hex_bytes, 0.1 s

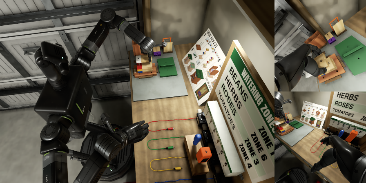R -95 758 335, -16 87 47, 95 0 32, 96, tips 15 -12 123, 21 106 124, 4 106 125, -13 107 122, -28 104 102. L 0 864 898, -1 100 0, 9 0 -100, 50, tips 15 -14 124, 25 -79 125, 7 -79 125, -10 -42 56, -22 -42 51. Base. Camera 1015, -8 81 58, 100 9 0

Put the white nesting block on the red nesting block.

8008008008008008000008008008008008008008008008008008008008008008007FF7FB873800800800A23800800800800800800800800800800800800800800800800800800
